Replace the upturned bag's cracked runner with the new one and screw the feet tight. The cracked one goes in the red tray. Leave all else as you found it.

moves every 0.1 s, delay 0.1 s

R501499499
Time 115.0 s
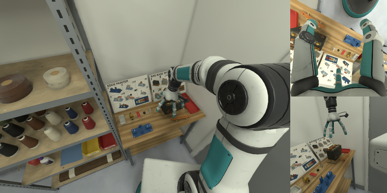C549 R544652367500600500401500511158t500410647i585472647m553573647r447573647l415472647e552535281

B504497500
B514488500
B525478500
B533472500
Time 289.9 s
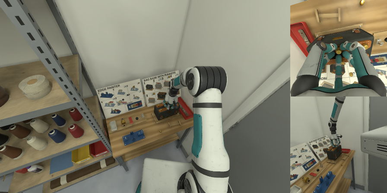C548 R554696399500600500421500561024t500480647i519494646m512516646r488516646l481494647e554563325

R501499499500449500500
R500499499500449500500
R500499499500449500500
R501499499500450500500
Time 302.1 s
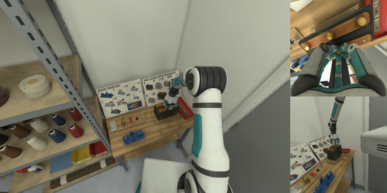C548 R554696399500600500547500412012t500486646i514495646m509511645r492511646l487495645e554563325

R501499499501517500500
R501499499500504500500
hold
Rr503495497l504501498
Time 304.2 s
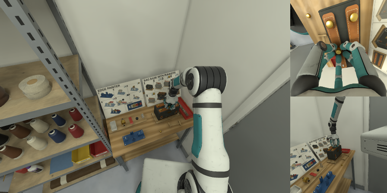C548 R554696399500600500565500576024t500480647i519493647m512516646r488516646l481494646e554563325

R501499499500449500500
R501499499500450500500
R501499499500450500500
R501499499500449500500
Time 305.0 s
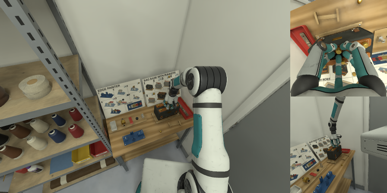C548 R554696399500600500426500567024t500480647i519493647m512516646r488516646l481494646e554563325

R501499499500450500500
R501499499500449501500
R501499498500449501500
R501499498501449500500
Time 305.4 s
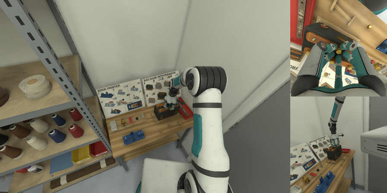C548 R554696399500600499400500497024t500480647i519493647m512516646r488516646l481494646e554563325

R500499499501449500500
R500499499500449500500
R501499499500450500500
R501499499500450500500
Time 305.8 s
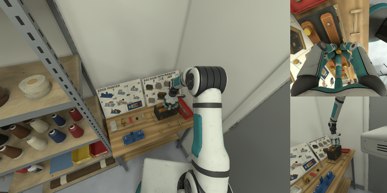C548 R554696399500600500431500428024t500480647i519493647m512516646r488516646l481494646e554563325

R501499499500456500500
R501499499500475500500
R501499499500492500500
hold
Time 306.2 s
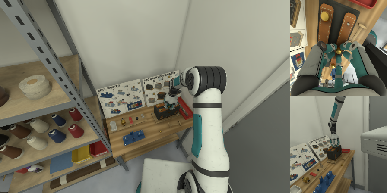C548 R554696399500600500475500403024t500480647i519493647m512516646r488516646l481494646e554563325

hold
Rt500503500i497501500m499499500r501498500l502500500
R501500498501501500500t500506500i495502500m497497500r503496500l504501500
Ri495502500m497496500
R501499499500505500500t500504500i496502500m497496500r503496500l504501500
R501499499500522501500t500503498i497501498m499498498r502498498l502501498
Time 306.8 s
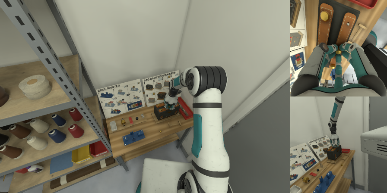C548 R554696399500600500474500403017t500484647i516495647m510514647r490513647l484495646e554563325

R501499499500540501500t500506496i493502495m496495496r504495496l506502496
R501499499500548500500m496496496
R501499499500549500500r502494497
R500498499500550500500t500504498r502494497
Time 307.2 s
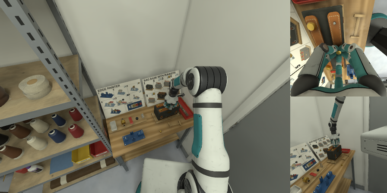C548 R554696399500600500431500428013t500486646i514495646m509512645r492513646l486496645e554563325

R501498499500550500500m497497498
R501498499500550500500i495503498
R501499499500550500500
R501499499500550500500
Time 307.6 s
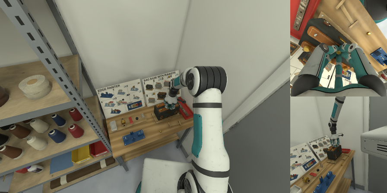C548 R554696399500600500400500495013t500486646i513495645m509512645r492512646l486496645e554563325

R501499499500550500500
R501499499500549500500
R501499499500549500500
R501499499500550500500
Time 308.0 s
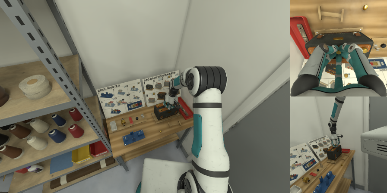C548 R554696399500600500424500565013t500486646i514496646m509512645r492512646l486496645e554563325

R501499499500550500500i495502497r502494497l504500499
R501499499500550500500
R501499499501550500500
R501499499501550500500
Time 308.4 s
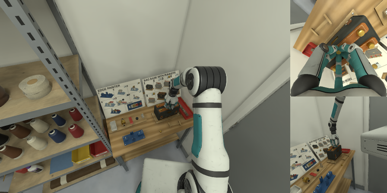C548 R554696399500600500489500599013t500486646i513495646m509512645r492512646l486496645e554563325

R501499499500549500500
R501499499500549501500
R501500499500549501500i496505497m497499499l504499498
R501500499500545500500
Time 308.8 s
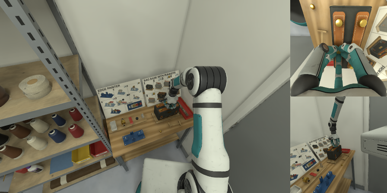C548 R554696399500600500559500580011t500486646i512495645m509510645r492511645l487496645e554563325

R501501499500539500500
R501501499500533500500
R501501499500528500500
R501501499500517500500i498503499r500495498
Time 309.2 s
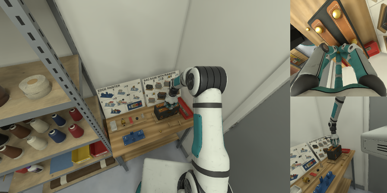C548 R554696399500600500595500532010t500487646i512496645m508510644r493511645l487496645e554563325

hold
hold
R501500499i498502499m498500499r500496498l503499499
R501498499t500501500i499501500m499500500r500499500l501500500
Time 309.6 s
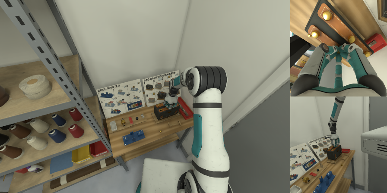C548 R554696399500600500598500518010t500487645i512496645m508511644r492510645l488496645e554563325

R501490498t500499500i501500500m501500500r500501500l499500500
R500483497501497500500m501500500
R496482489501485500500t500496500i503499500m503503500r498503500l496499500
R492484481500472500500t500493501i507498501m504506501r496506501l493498501
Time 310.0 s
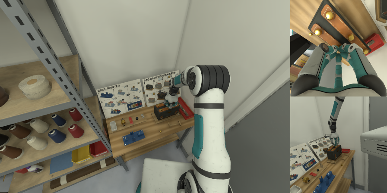C548 R554691398500600500597500522011t500486646i513496645m508511644r492511645l487496645e554561323

R490490476500463500500t500493501m504506502r496506502
R489495474500458500500l495498502
R489498474499456500500i503499501r498502501
R489499474499456500500
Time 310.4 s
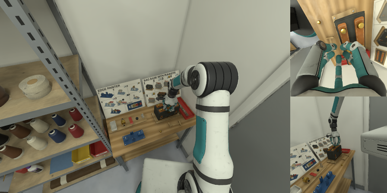C548 R549688388500600501570500572025t500479646i519494646m512517646r488517646l480494646e552554316

R489499473500456500500r499501500
R488499473500456500500
R489499473500456500500
R489500474500458500500
